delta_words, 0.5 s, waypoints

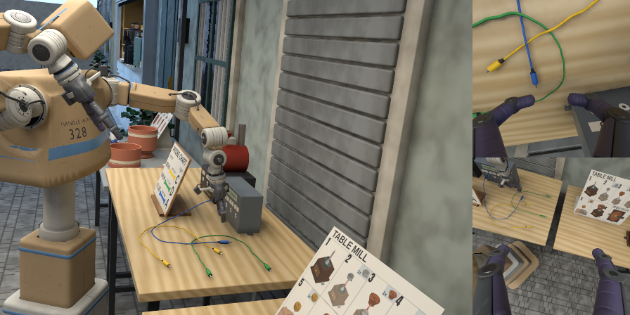R -293 243 1172, 53 81 25, 51 -7 -86, 126, tips 0 -74 146, 0 74 147. L 5 630 1644, 19 98 7, -18 -4 98, 45, tips 0 31 130, 0 -30 131. Base. Camera 710, 2 23 97, 100 -9 0

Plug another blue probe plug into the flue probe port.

R right 0 L right 8 down 31 near 37 tipnear 2 cw 2 tipright 4t500499500i500499500 B500500500
